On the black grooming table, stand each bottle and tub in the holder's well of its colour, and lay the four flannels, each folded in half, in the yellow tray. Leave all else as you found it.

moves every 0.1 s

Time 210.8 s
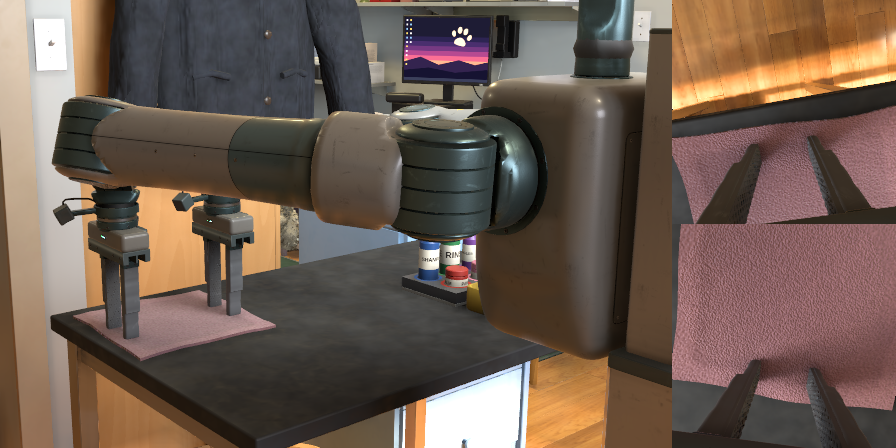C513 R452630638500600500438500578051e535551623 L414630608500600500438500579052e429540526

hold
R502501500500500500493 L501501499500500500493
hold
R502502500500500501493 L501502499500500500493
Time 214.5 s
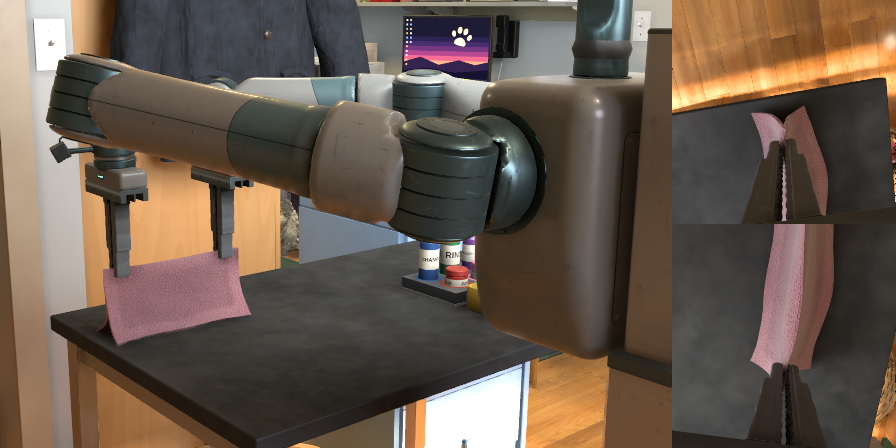C513 R452604638500600500438500579005e536537625 L414604608500600500438500579005e430528524

R506459499 L504459499
R514461498500499500500 L513462498e504481500
R525465496 L524465496e503479497
R537474494 L537474493e501483494
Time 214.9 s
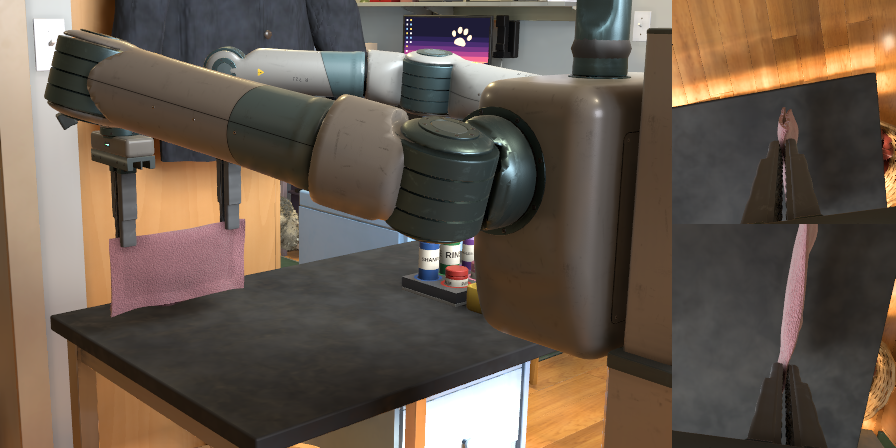C513 R456592637500600500438500578005e540529628 L418592607500600500438500579005e430520523

R547483492 L546483491499499500500e501486493
R552490491 L552490490e500491494
R554494491 L554493490e501491496
R555495490498499499500 L554494490499500499500e502491498
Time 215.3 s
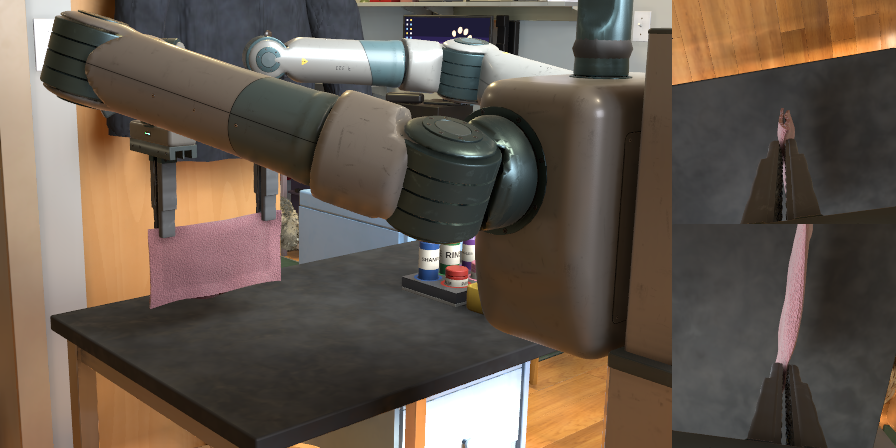C513 R473588634499600500437499578005e556525641 L435588604499600500437500578005e430515519

R555495490 L554495489e503491501
R555495490 L555495489499499498500e504491503
R555495491 L555494490
R555495491499500498500 L555494490
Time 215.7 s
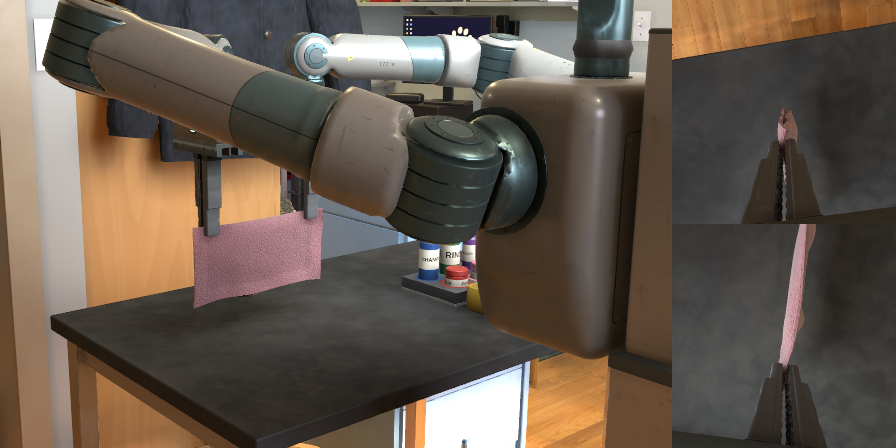C513 R491587631500600499437500578005e572523651 L453587600501600499437501578005e431511519

R555495491 L555494490499500499500
R555496490 L555495490
R555496491498499499500 L555495490499500499500
R554496492 L554495491499499499500e511490516
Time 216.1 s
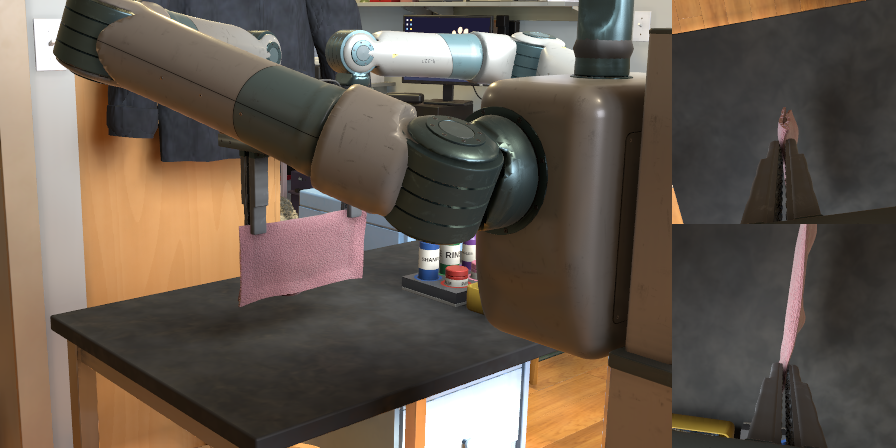C513 R509585628501600498436502577005e587522656 L471585597501600498437502578005e434508522

R554496494 L554495493e513489519
R553496495499500498500 L553496495498499499500e515489522
R553496497498500498500 L553496496498500498500e517490524
R552497499 L552497498498500498500e518493526
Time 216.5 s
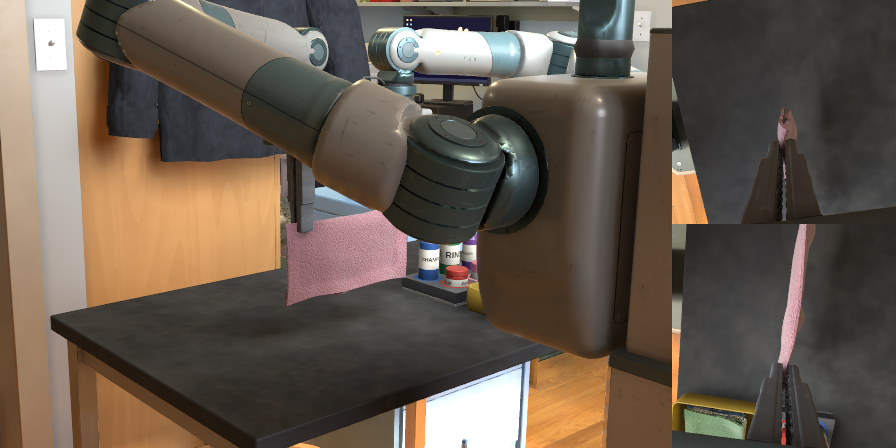C513 R527584627501600497436503577005e602522660 L489584596502600497436504577005e439504528

R552498501498500498500 L552498500e519495528
R551498503498500498500 L551498502498500498500e521496530
R550498504498500497500 L550498504
R550498505e546502500 L549498505498500498500
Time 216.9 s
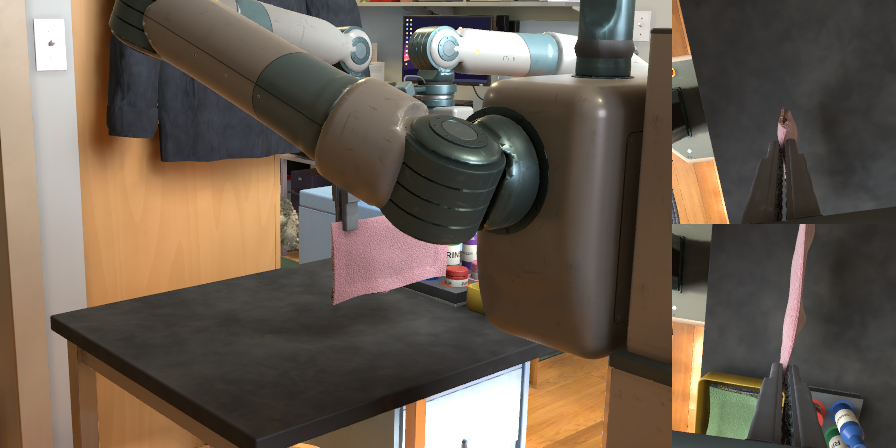C513 R544584628503600495436506577005e618523662 L506584597504600495437506577005e446501538

R549499505498500497500 L548498505498500498500
R549499506 L548498505498500498500
R549499506498499498500 L548499505498500498500
R548498506498499498500 L548499506498500498500e529498529
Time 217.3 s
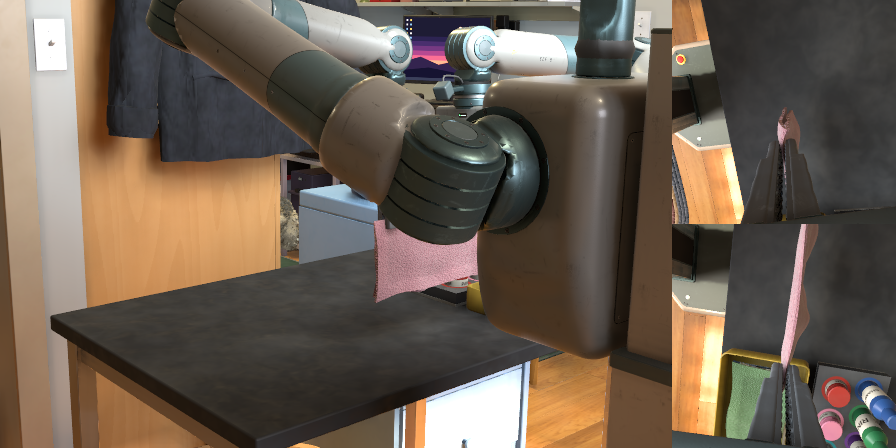C513 R560584630505600493436509576005e635525661 L523583599505600492437509577005e455500548

R548499506498500497500 L548499506498500498500
R545499505498500497500 L545499505
R542499505 L542499504499500498500
R536498504499500498500 L536499503499500498500
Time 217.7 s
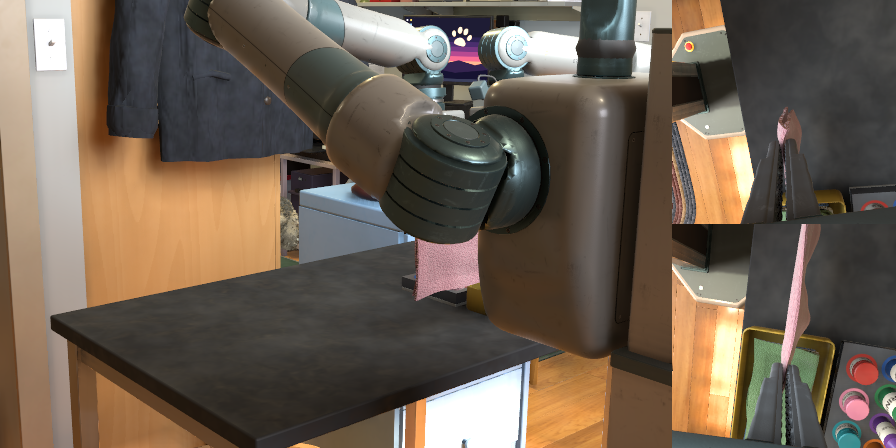C513 R576584632507599491436512576005e651528657 L538583601507599490437512577005e465500557

R531498503499500498500 L531499502
R524499502 L524499502499500499500
R518499501 L518499501499500499500
R511499500 L511499500
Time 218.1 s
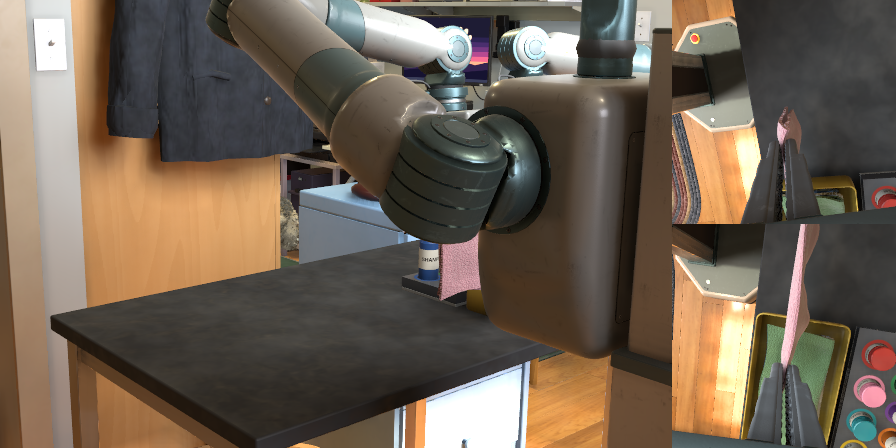C513 R584584633508599490437513576005e660530654 L546583602508599489437513577005e471500562

Le504499502
R502499499e502499499
Re501497499
hold
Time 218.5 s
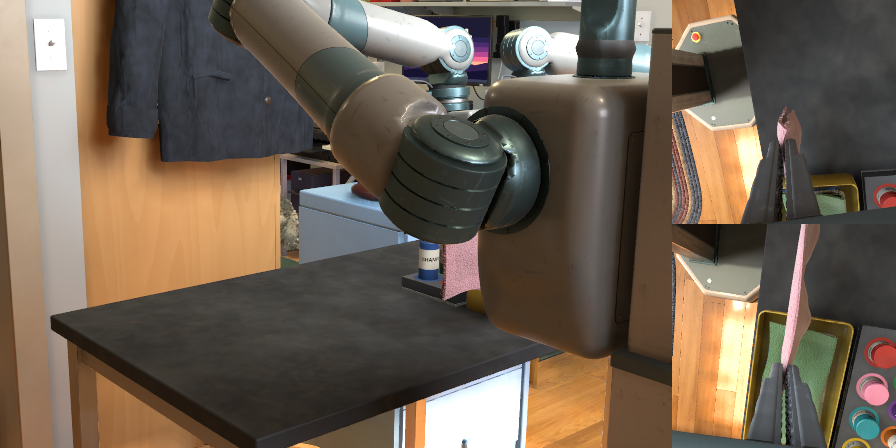C513 R585584633508599490437513576005e661530654 L547583602509599489437514577005e472500562

hold
hold
hold
hold
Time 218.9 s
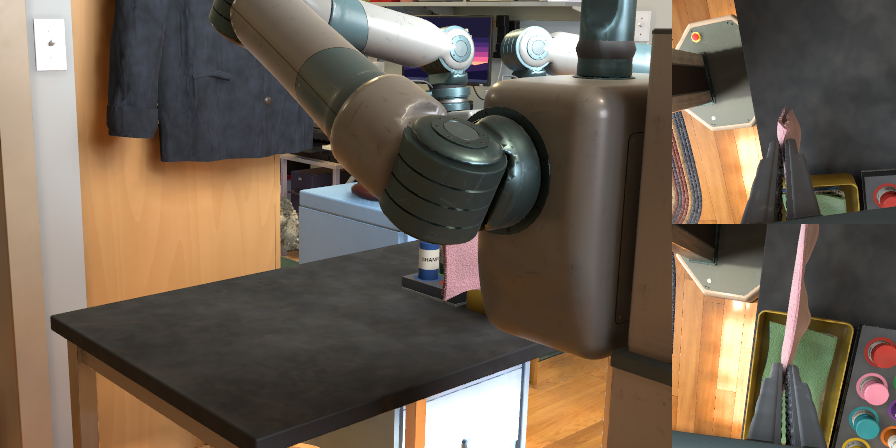C513 R585584633508599490437513576005e662529654 L547583602509599489437514577005e473500562

hold
R498499498 L498500497
hold
R498499498
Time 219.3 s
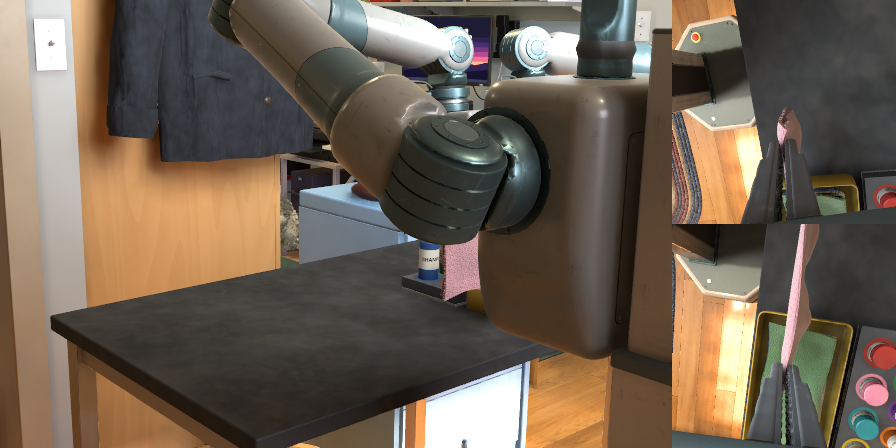C513 R584584633508599490437513576005e661529654 L547583602509599489437514577005e472500562

L498499498
L499499498
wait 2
B500499500
B498492500
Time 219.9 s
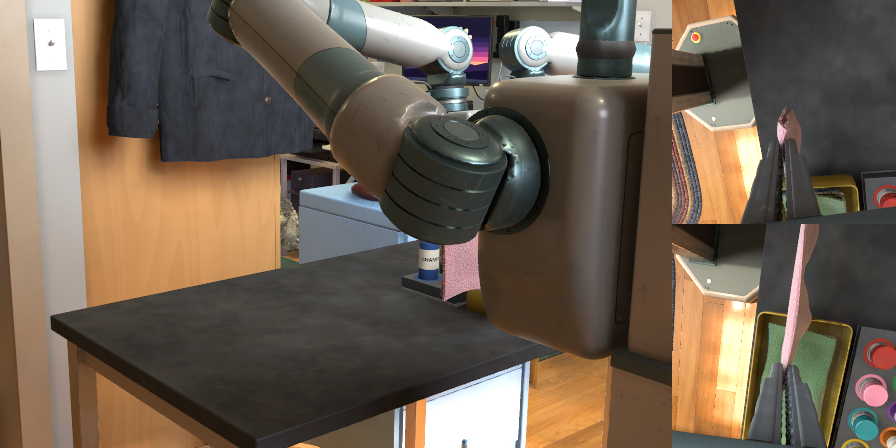C513 R584584633508599490437513576005e661529654 L547583602509599489437514577005e472500562

B496480500
B494466500
R504500501499500500500 B492455500
B490448499
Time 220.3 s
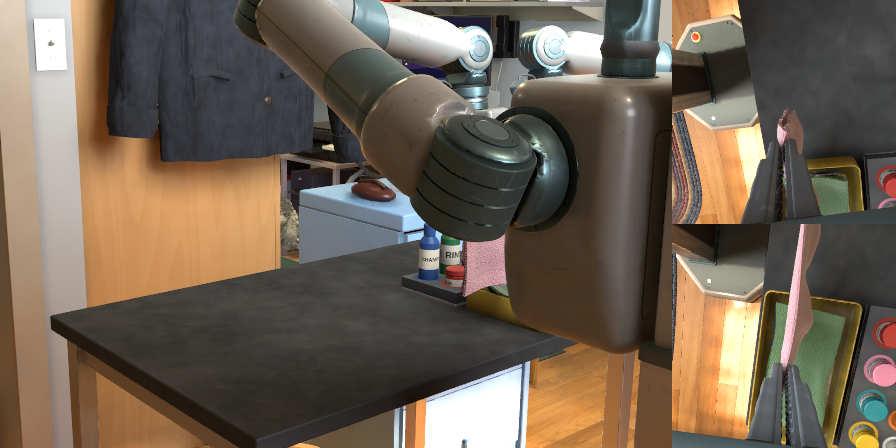C513 R595583639509599490437513576005e673529660 L558583608509599490437514577005e484500568

B489445499
B490445500
B491449500
B492457500
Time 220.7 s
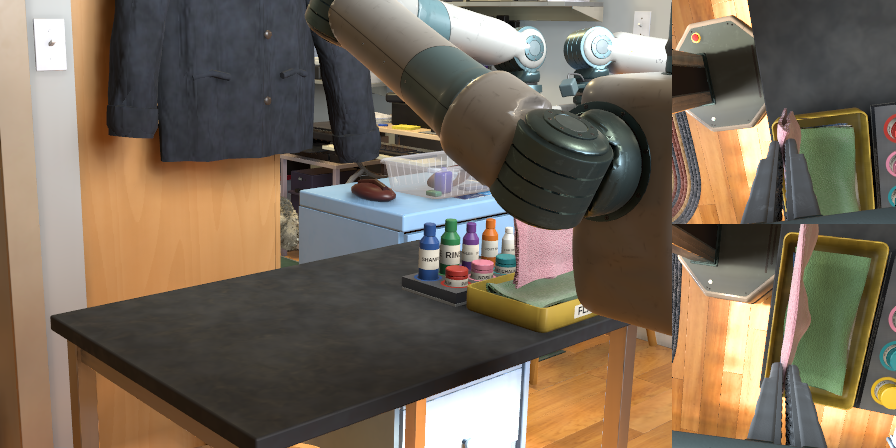C513 R618584652508599489437514576005e694529672 L581583620508599489437514577005e506500580

B494467500
B496480500
B498492499
hold
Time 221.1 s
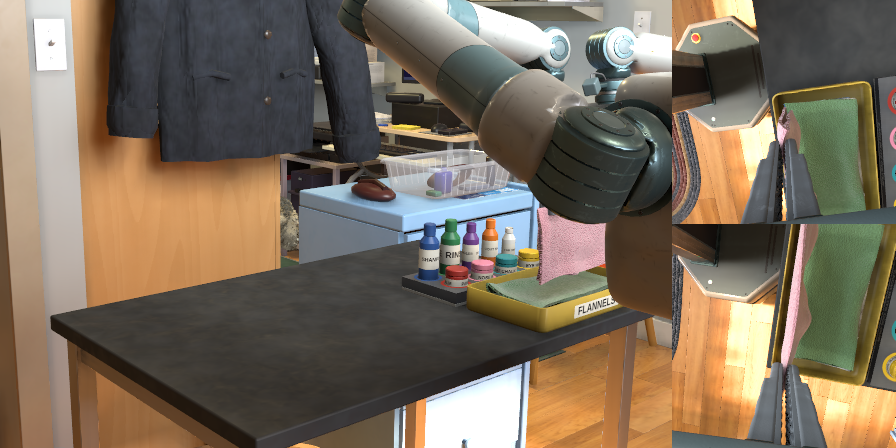C513 R627584657508599489437514576005e703529677 L589583625508599489437514577005e514500585

hold
hold
hold
hold
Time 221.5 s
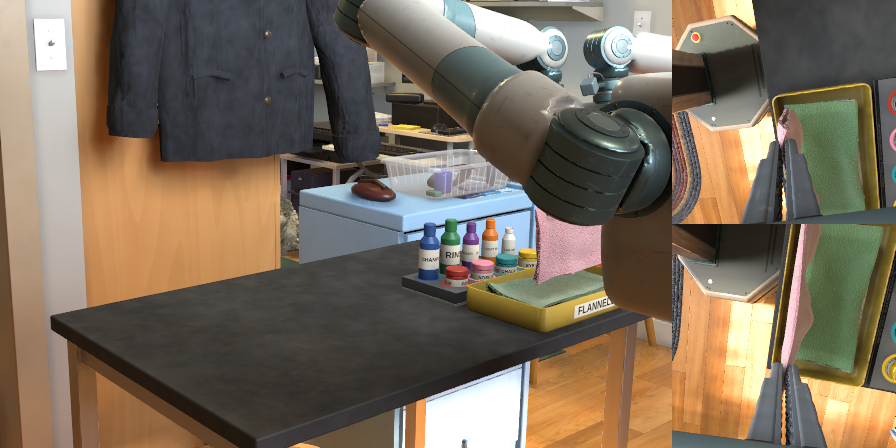C513 R626584656509599489437514576005e703529677 L589583625509599489437514577005e514500585

hold
hold
L499499498
hold
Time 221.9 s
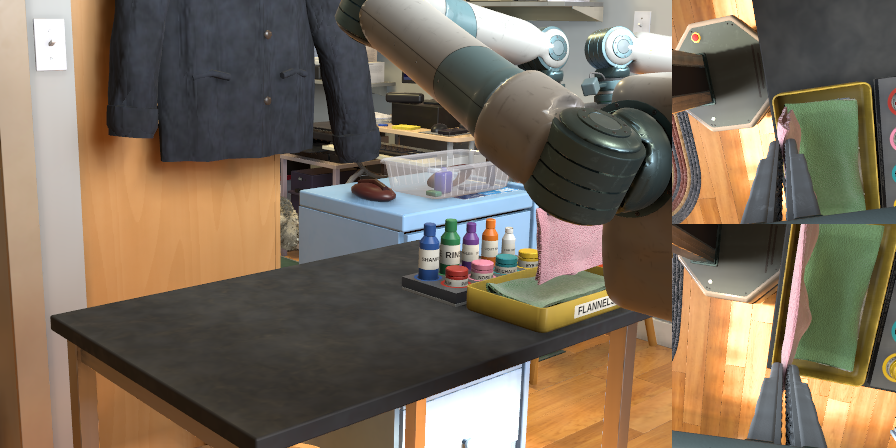C513 R626584656509599489437514576005e703529677 L589583625509599489437514577005e514500585

hold
hold
hold
hold
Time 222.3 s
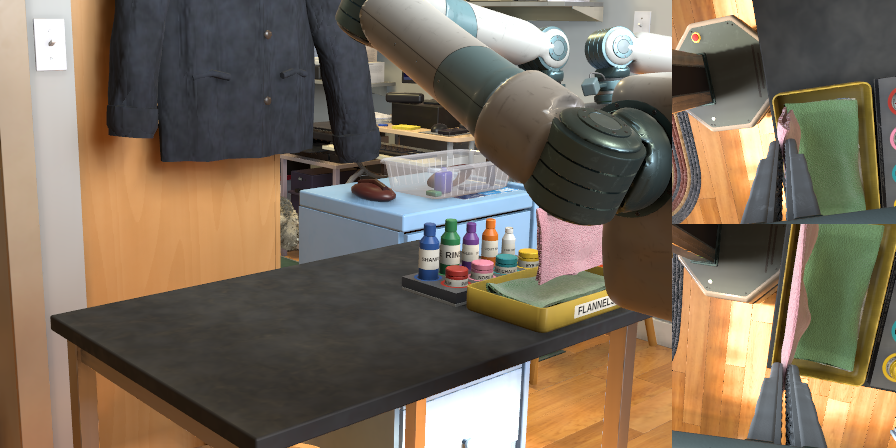C513 R627584656509599489437514576005e703529677 L589583625508599489437514577005e514500585

hold
R504499494499500498500 L504500494499500499500
R508500489497500497500 L508500490497500498500
R513500485496500496500 L513501485496500496500
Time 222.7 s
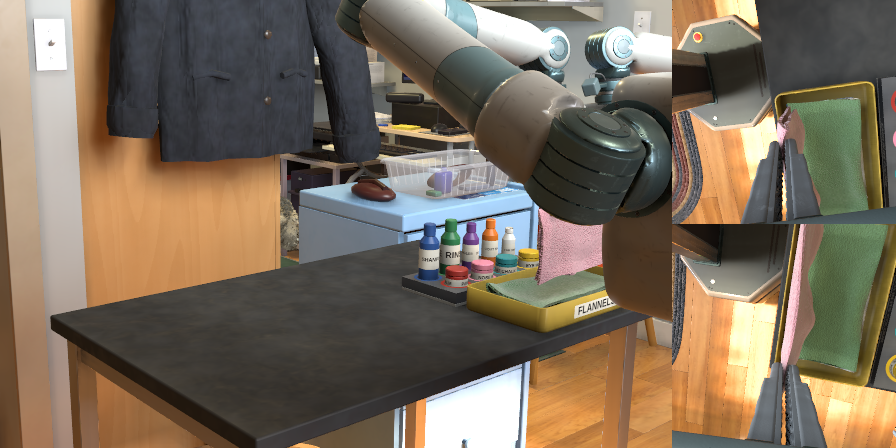C513 R628584655510599488437516576005e703529677 L590583624509599488437515576005e514500585

R515501482495500496500 L515501482495500496500
R516501480495500495500 L516502480494500495500
R516501479494500495500 L516502480494499495500
R515503481495500495500 L515504481494499495500
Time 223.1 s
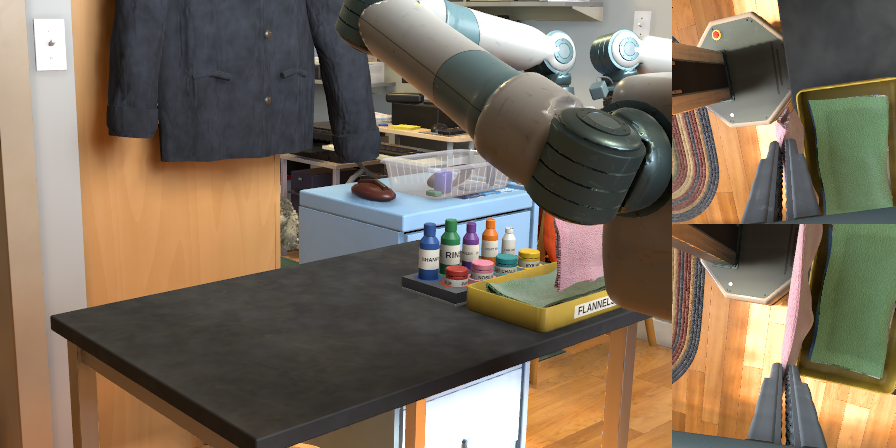C513 R633584649515597482438523575005e705530676 L595584618514597482438523575005e514503587

R513506483495500496500 L514507484495500496500e500510505
R510511487497500497500 L511511487496500497500
R507514491498500498500 L507514491
R504516494 L504516494
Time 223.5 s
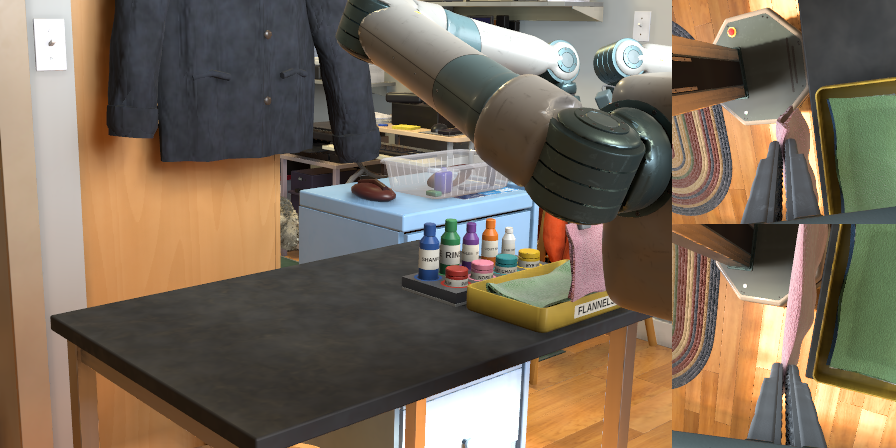C513 R637588645518596478439529574005e706532676 L599588614518596478439529574005e514506588

R501516497 L501516497500500499500
R500516498 L500517498
R499515500 L499516500
R496512504 L496512503501500500500
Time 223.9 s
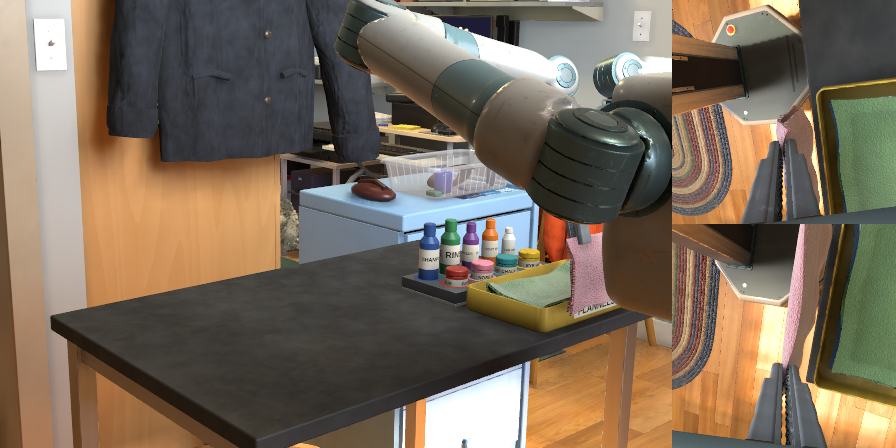C513 R637593644519596478439529574005e707535676 L600594613519596477439529574005e514510590

R492508508501500501500e496501502 L492508507501500501500
R489504511 L489504510
R488501512502500501500 L488502512501500501500
R489501512502500501500 L488501513502500501500e499500499
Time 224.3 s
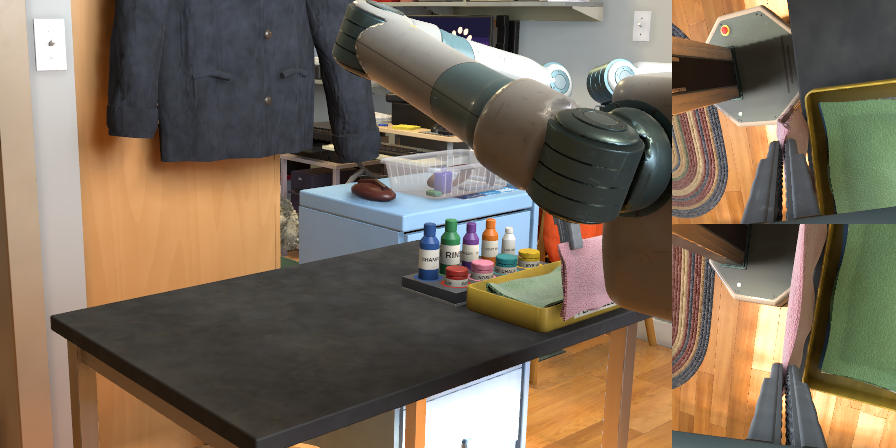C513 R634596648518596479439528574005e705535677 L597596617518596478439528574005e513512590

R489501512502500501500 L488501513502500502500
R489501512502500502500 L489501512
R489500512 L489501512502500501500
R488500513 L489501512502500501500
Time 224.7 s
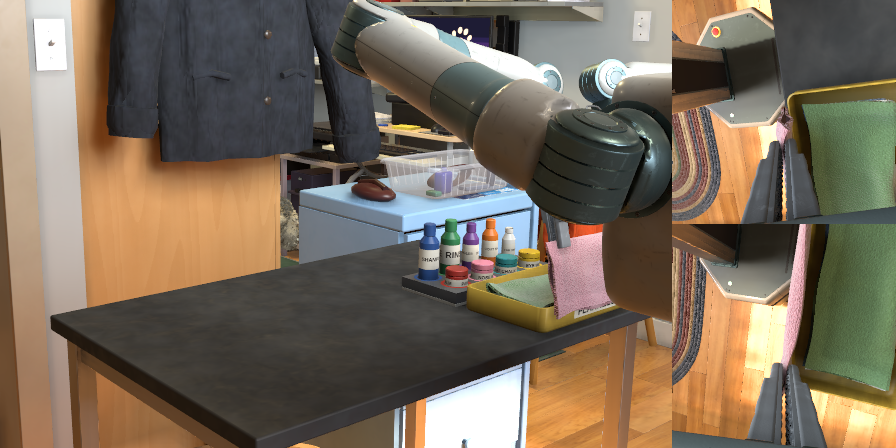C513 R630597652516597481438525575005e703535678 L593597622516597480438526574005e513511589

R488501513501500501500 L488501512
R488502513502500501500 L488502512501500501500
R489503512 L488503512501500501500
R488504513502500501500 L488504513502500501500
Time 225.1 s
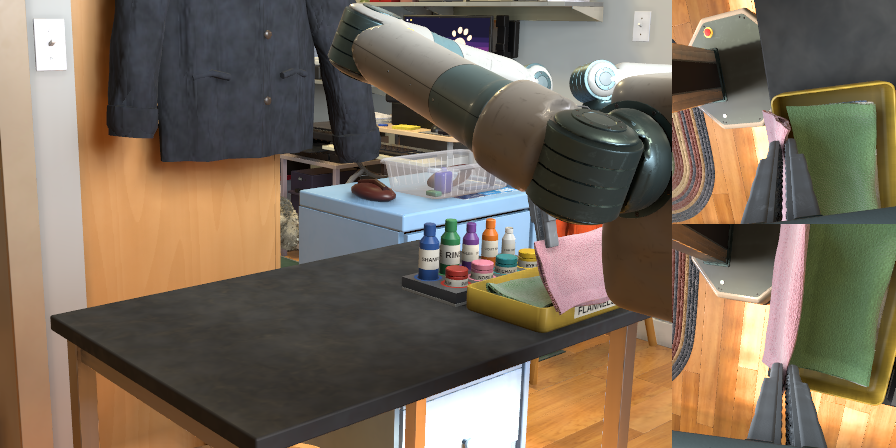C513 R626597657515597482438524575005e700536679 L589597626515597482438524575005e512513589

R488505513e491501504 L488506513
R488507513e489501504 L488508513501500501500
R488509513e489502504 L488510513
R488512512e488505504 L488512512
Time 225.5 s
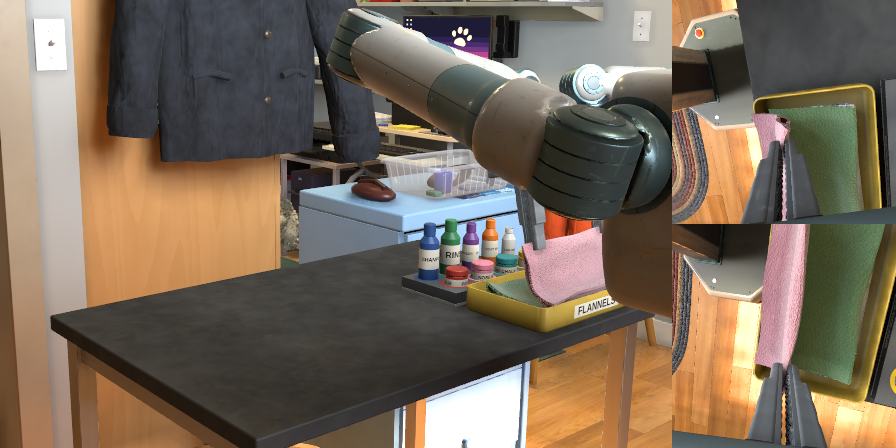C513 R622600662515597483438523575005e697536680 L585600631515597483438523575005e511515590

R489512512500500500500e489506504 L488512512500500500500
R489513512e489506504 L489513512499500499500
R489513511499500499500e488504504 L489514511
R490515511e486506504 L490515511499500499500e501516504
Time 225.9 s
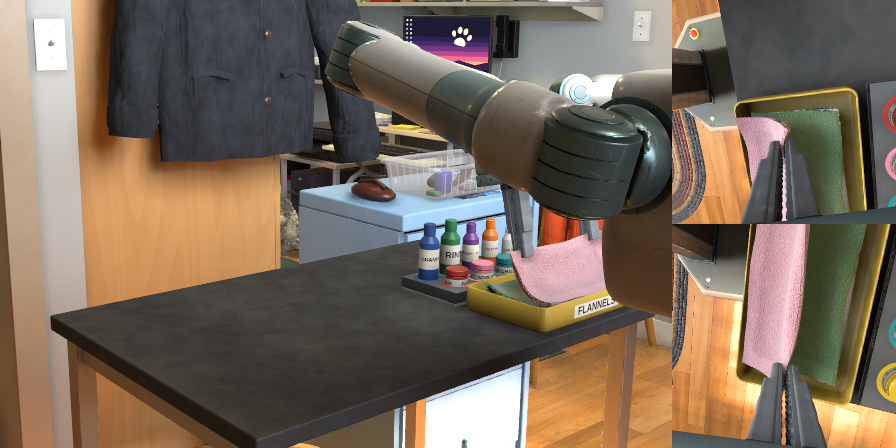C513 R618605667515597482438524575005e693538682 L581605636515597482438524575005e511520591

R490515511498500498500 L490515510499500499500
R490514511 L490514511498500498500
R490515510498499498500 L490516510498500498500
R490515511498500498500 L490516510498500498500
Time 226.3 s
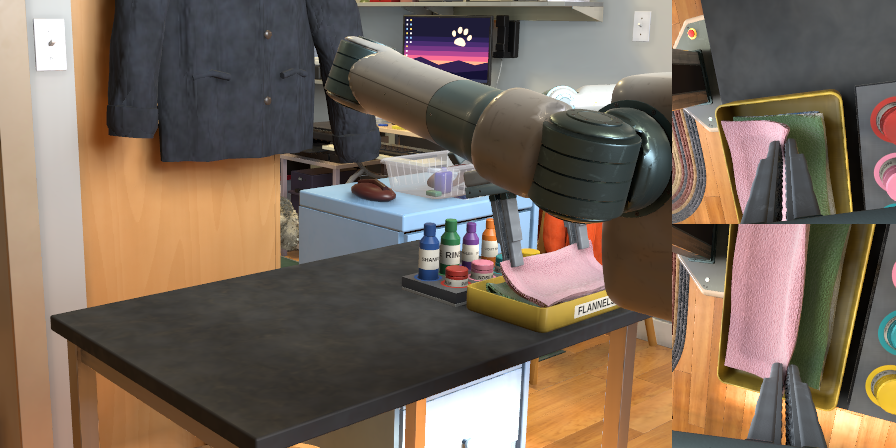C513 R615610671517596480439527574005e688540683 L578610640517596479439527574005e511525592

R490516510497500498500 L490516510498500498500
R491516510497500498500 L491515510497500498500
R492515509497500498500 L491515509497500497500
R493513507498500497500 L493513507497500497500
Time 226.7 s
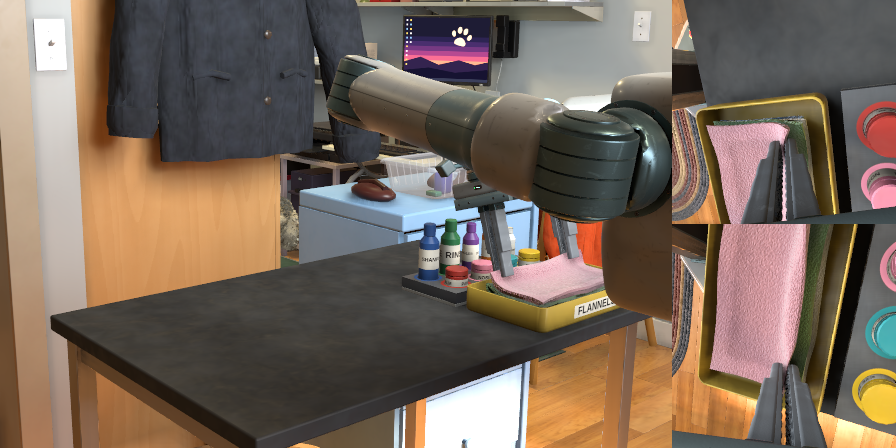C513 R612615674519595476439531573005e683543684 L575615643519595477439530573005e511531593

R494510505498500498500 L494511505
R496506503 L496507503499500499500
hold
hold
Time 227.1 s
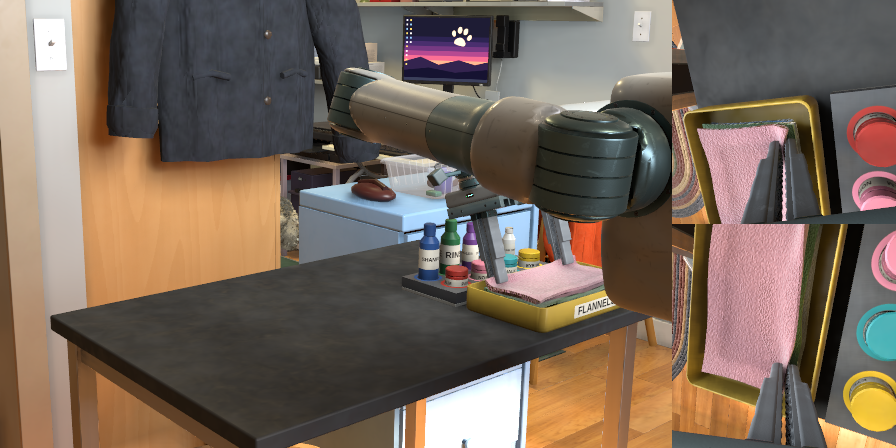C513 R610619676521594474440534573005e680544685 L573619645522594474440534573004e512535594

L500499499500500500500
hold
R500499499500500499500
hold
hold
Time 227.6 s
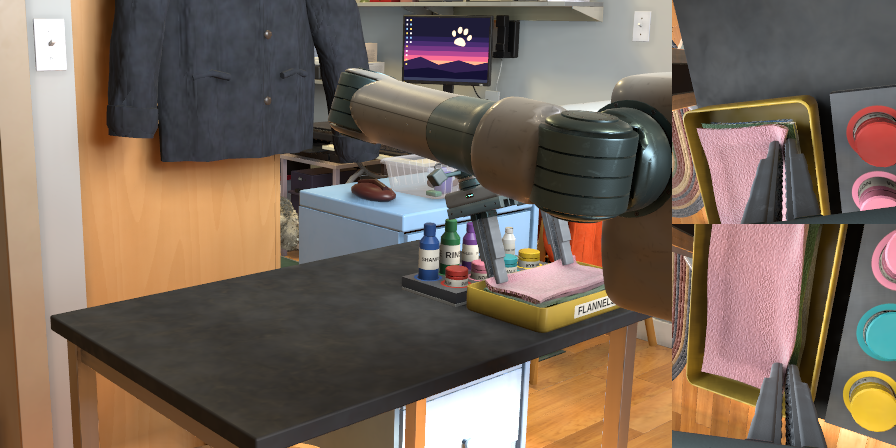C513 R610619676522594474440534573005e680544685 L573619645522594474440534572004e512535594

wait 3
L500499499
hold
hold
R500499499500500500514 L500499499500500500514
hold
hold
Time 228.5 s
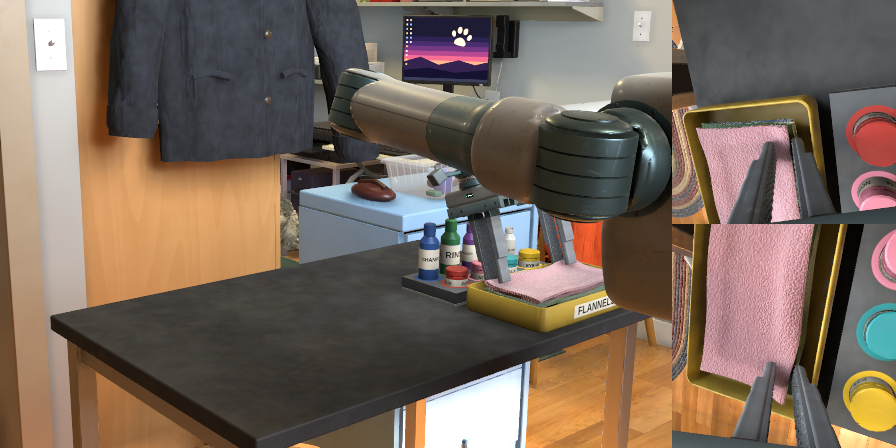C513 R610619676522594474440534573019e679544685 L573619646522594474440534572018e512536594

hold
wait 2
R497493502 L498493502
R495487505 L495487505e504494502
R494482507502500502500 L494483507501500501500e504489501
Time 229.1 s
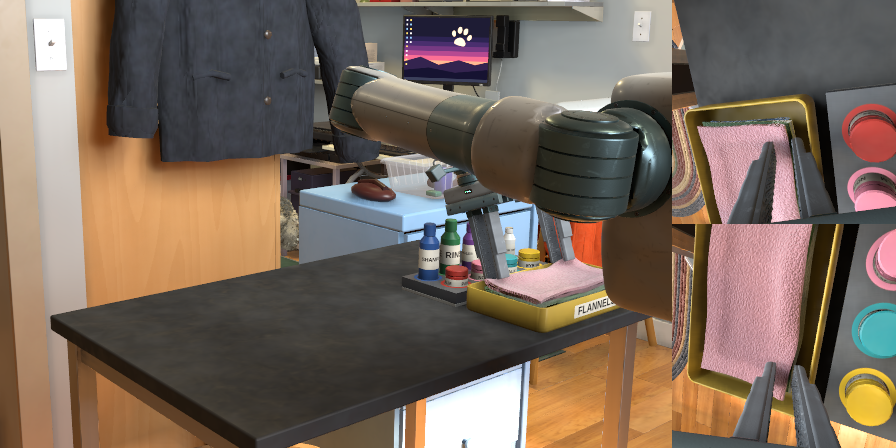C513 R609617678522594474440534573019e679544685 L572617647522594474440534572018e512535594

R495482506503500503500 L494482506503500502500
R498484503505499504500 L497485503505500504500
R500488500507500506500 L499488500507500506500
R501490497508500507500 L501491497508500507500
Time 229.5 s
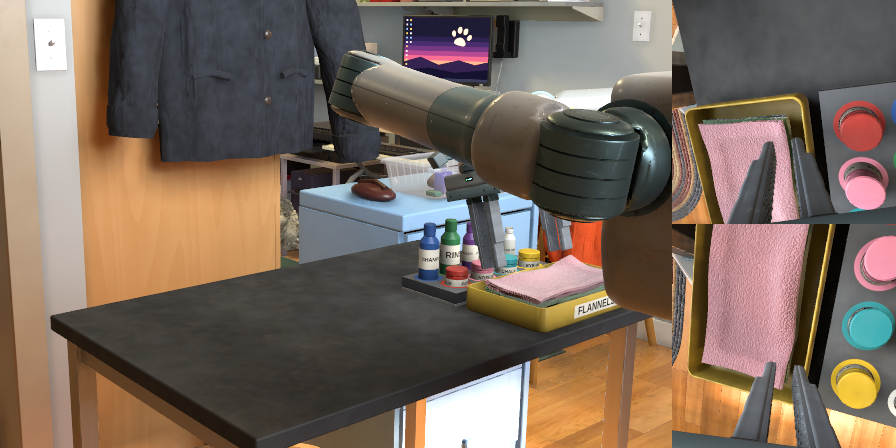C513 R609612679517596480438526574019e681541685 L571612648517596479439527574018e512529594

R502491496509500507500 L502491497509500507500
R502491496509500507500 L502491496509500507500
R501491496509500507500 L502491496509500507500
R501491496509500508500 L502491496509500507500e503478496
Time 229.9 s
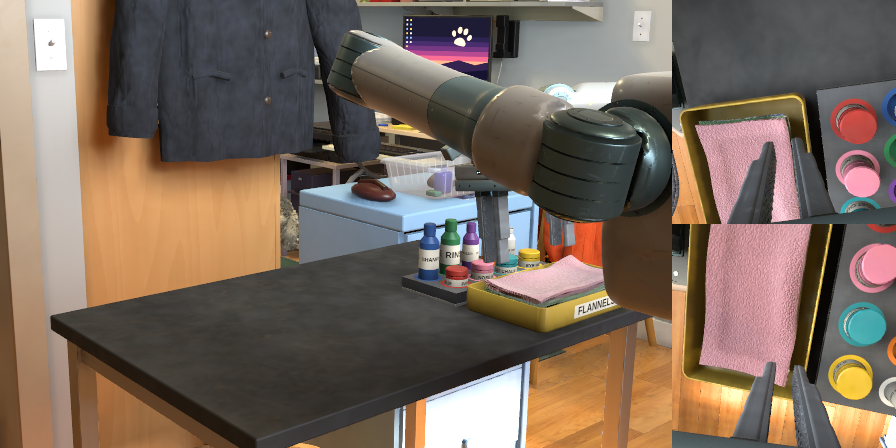C513 R609610678510599489437515576019e688540683 L572610647510599488437515576018e512522592

R502492497508500507500 L502491496509500507500e505478497
R502492497508500507500 L502492496508500506500e506480498
R502492497506500506500 L501493496507500506500
R501494497504500504500
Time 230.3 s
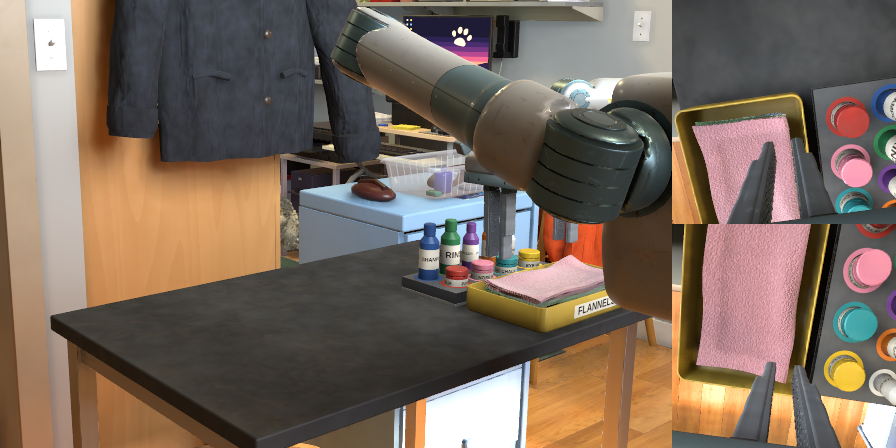C513 R610607677501600499436501577019e694539681 L573607646501600499436501577018e513514591

R500497498502500502500 L500497498
hold
R499499499
hold
hold
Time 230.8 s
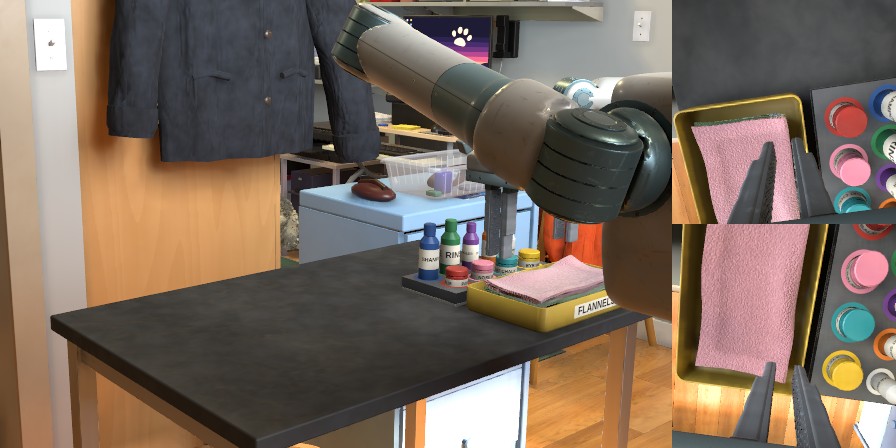C513 R610607677500600500436500577019e695539681 L573607646500600500436500577018e514513591

R505500494500500500516 L504501494500500500516
R509502489500500500540e507498497 L508503488500500500540
R515504484 L512505482e502500501
R517506481501500499514e513502496 L514506479500500500514
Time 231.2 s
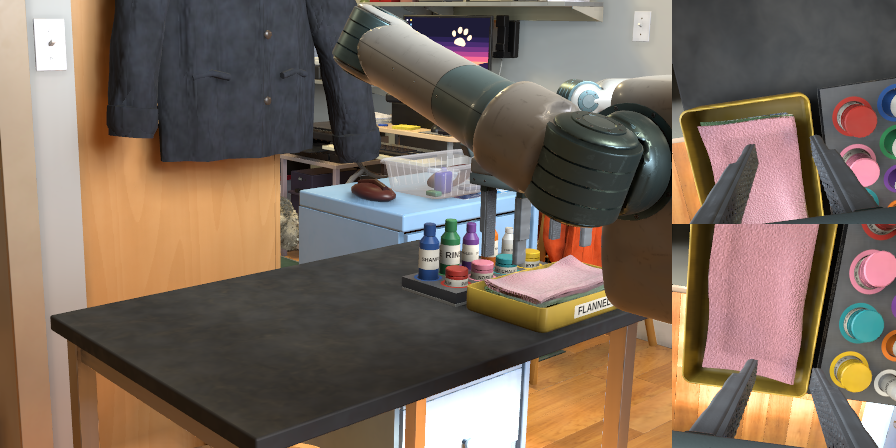C513 R612608675500600500436500577059e697538680 L575608644500600500436500577058e514513590

R515509482 L513509481
R512515486 L511515485
R507517492 L507517491500500500500
R503516495 L503516495
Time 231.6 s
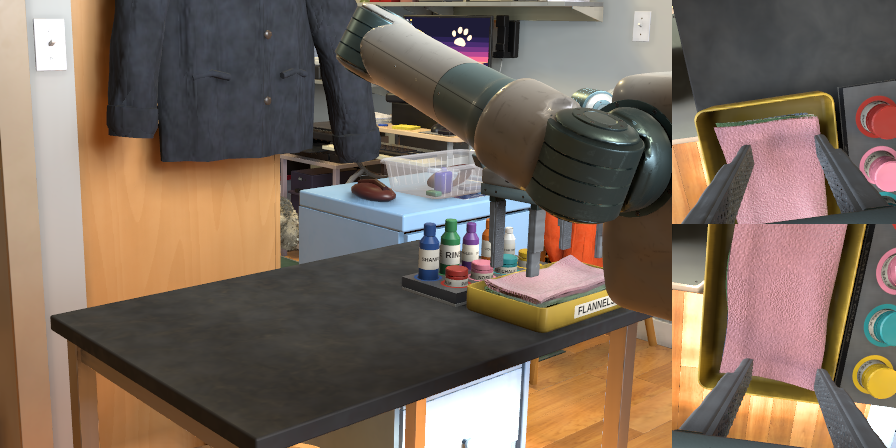C513 R617612670500600501436500577068e700541679 L579612639500600500436500577068e515514592

R501511497 L501510497
L500505498
L500501498
hold
